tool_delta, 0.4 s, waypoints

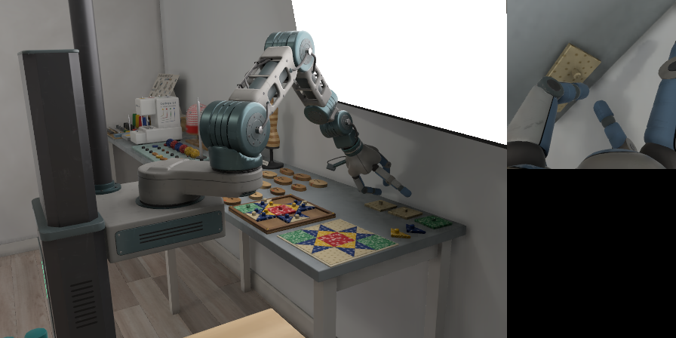R 377 397 1324, 58 78 24, 71 -63 30, 16, tips 0 -18 157, 124 0 138, 0 18 157, -124 0 138. Base. Camera 465, -1 24 97, 100 3 0

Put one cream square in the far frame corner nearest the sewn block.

R498496530500500500499t500500500i499500500m500500500r499500500 B500500500
